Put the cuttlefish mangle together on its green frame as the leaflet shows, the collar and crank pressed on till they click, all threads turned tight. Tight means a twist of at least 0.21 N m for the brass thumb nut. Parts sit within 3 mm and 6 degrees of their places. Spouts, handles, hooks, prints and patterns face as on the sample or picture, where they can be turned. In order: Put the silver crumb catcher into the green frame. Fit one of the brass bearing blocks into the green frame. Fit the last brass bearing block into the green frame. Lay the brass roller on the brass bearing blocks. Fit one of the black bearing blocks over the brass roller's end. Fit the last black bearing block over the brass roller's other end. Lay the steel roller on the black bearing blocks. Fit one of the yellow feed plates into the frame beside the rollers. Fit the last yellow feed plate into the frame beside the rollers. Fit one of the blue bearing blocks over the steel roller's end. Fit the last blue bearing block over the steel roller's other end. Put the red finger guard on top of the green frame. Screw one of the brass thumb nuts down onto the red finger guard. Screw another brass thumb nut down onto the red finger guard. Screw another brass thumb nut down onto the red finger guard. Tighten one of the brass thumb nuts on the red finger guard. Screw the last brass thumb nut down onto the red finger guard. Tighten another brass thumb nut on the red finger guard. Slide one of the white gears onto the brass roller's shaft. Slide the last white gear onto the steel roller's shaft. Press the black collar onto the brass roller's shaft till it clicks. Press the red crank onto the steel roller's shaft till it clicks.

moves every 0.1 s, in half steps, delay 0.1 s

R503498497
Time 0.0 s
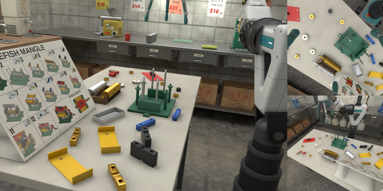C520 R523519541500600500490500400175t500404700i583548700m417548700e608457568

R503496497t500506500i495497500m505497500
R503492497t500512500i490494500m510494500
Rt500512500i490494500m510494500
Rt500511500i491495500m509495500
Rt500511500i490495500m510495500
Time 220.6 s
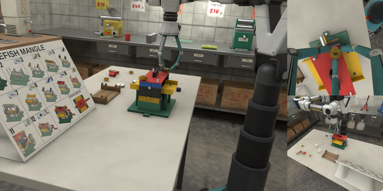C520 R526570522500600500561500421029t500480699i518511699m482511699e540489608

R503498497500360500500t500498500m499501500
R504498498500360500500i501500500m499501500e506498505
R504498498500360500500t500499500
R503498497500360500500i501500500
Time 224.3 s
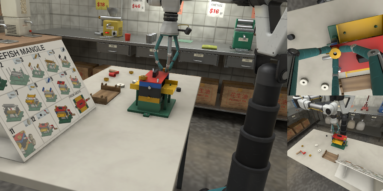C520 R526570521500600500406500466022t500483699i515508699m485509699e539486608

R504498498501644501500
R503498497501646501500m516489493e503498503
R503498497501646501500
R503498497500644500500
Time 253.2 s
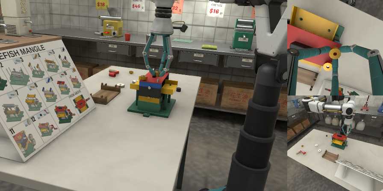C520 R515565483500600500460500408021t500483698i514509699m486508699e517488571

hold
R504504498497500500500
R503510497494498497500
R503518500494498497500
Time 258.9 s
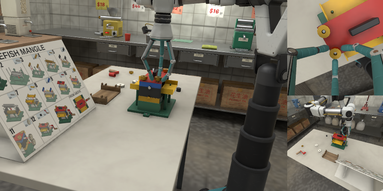C520 R515570483500600500586500550033t500477700i520512699m480512700e517496571

R504498498500364500500
R503498497500364500500
R503498497500364500500t500499500
R504498498500364500500
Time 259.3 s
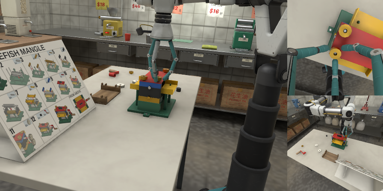C520 R515570483500600500520500598034t500477700i520512699m480512700e517495571

R504498498500364500500
R503498500500364500500e502490507
R503498500500364500500
R503496500500364500500
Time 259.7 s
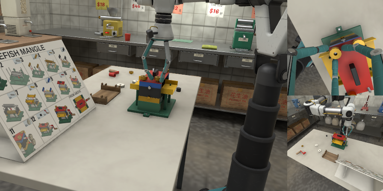C520 R515570483500600500440500580034t500476700i520512699m480512700e517494571

R504498498500364500500
R504498498500364500500
R501498499501362499500
R501498499501362499500e500490506
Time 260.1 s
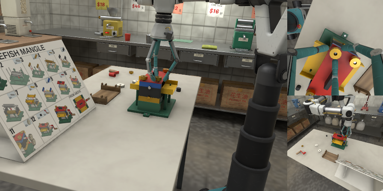C520 R515570483500600500400500508034t500476700i520512699m480512700e517493571

R501498499500364500500
R504496498500372500500
R506498500500412500500
R504498498500454500500
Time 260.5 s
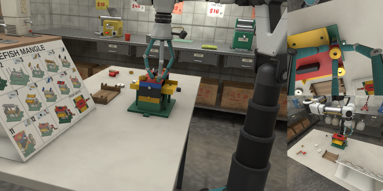C520 R515570483500600500422500437034t500476700i520512699m480512700e517491571

hold
hold
hold
R503498500500504500500t500503500i498498500m503499500
R501498499500508500500t500505500i496497500m505498500
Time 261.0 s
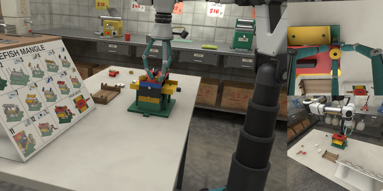C520 R515570483500600500426500432034t500476700i520512699m480512700e517491571

R501498499500512500500t500505500m504497500
R503498497500518500500t500505500i496498500m504497500
R504498498500534500500t500504498i494497498m506496498
R504498498500554500500t500512496i485492494m516491494
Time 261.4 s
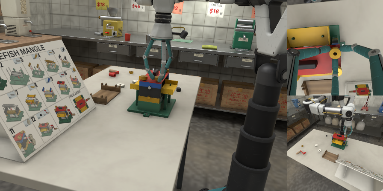C520 R515570483500600500421500439025t500482700i516509700m484510700e517492571

R504498498500586500500t500519493i476487490m525485489
R504498498500612500500t500519493i475487489m525484488e502498504
R504496498501628501500t500512496i483491494m517488493
R503496497501634501500i483491493
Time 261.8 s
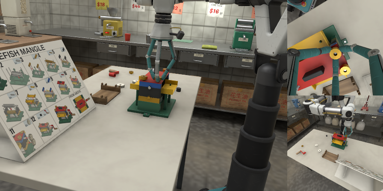C520 R515570483500600500401500489021t500484698i516508699m486510699e517492571

R503496497500636500500m516488493
R501496499500638500500i482492493
R501496499500638500500
R503496497501638501500
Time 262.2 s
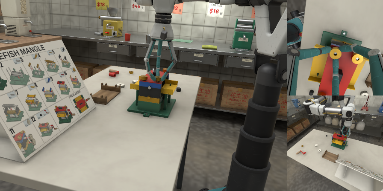C520 R515570483500600500426500567022t500483699i516508699m485510699e517494571

R504498498501638501500
R504496498500636500500e503504506
R503496500500636500500
R503496500500636500500t500513496i479490492m519486492
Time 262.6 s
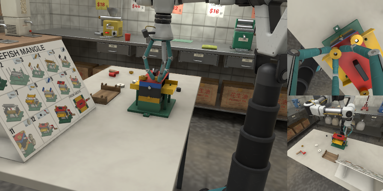C520 R515570483501600500501500600022t500483698i516508699m485510699e517495571

R504498498501638501500t500516494i476489490m521485490
R504498498501638501500t500512496i482492493m516488493
R504496498501636501500
R504496498500636500500t500513496i481492493m517488493e503506506
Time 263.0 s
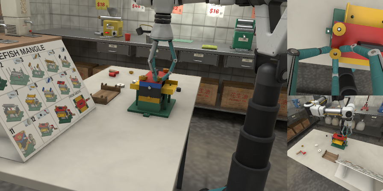C520 R515570483500600500576500565022t500483698i515508699m485509699e517497571

R504496498500636500500t500515495i478490491m520486491
R504496498500638500500t500513496i481492493m517488493
R504496498501638501500t500512496i482493493m516488493
R504496498501638501500t500514495i480491492m519487492
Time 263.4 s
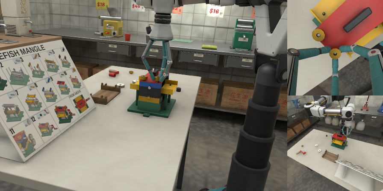C520 R515570483500600500599500486022t500483699i515508699m485509699e518498571

R504498498501636501500t500512496i482493494m516489493e502504504
R501496499500636500500i483493494
R503496500500636500500
R503496500500630500500m517489493
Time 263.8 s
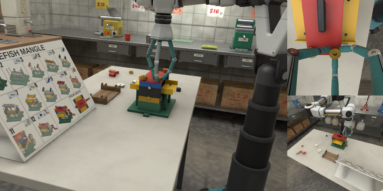C520 R515570483500600500555500417022t500483698i515508699m485509699e518500571

R504496498500590500500
R504496498500546500500
hold
hold
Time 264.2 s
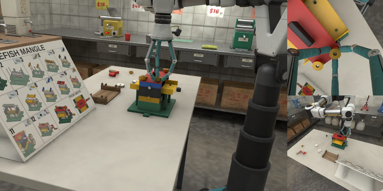C520 R515570483500600500508500400022t500483698i515508699m485509699e518501571

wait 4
Ri483491494m518489493
hold
Rt500513496i482491493m519488492
hold
hold
R504496498501494501500t500507498i491495497m510494496
R504496498501486501500t500499500i500500501m500500501
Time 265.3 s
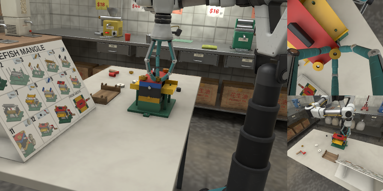C520 R515570483500600500509500400022t500483698i515508699m484509699e518501571

R504496498500466500500i501500500m499500500
R503496500500446500500t500499500i501501500m499501500
R501496499500414500500t500498500i502501499m499501499
R501498499500386500500m499502500
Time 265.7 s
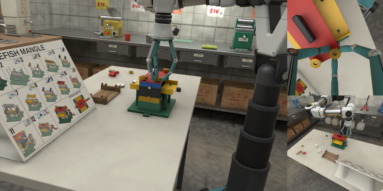C520 R515570483500600500539500408027t500480699i517510699m481509699e518500571

R503498497500368500500i502500500m500501500e500486506
R503498500500362500500t500499500i502501500m499501500
R501498499500362500500t500498501i502501501m499501500
R503498497500362500500
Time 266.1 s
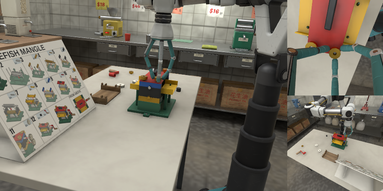C520 R515570483500600500594500466031t500478699i519511699m481511699e518498571

R503498497500360500500m499501500
R503498497500360500500i501501500
R503498500500360500500
R503498500500362500500e500486506
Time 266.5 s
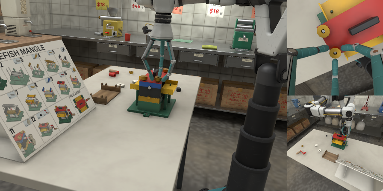C520 R515570483500600500587500550034t500477700i520512699m480512699e517497571

R503498500500362500500
R503498497500362500500
R503498497500360500500
R504498498500360500500
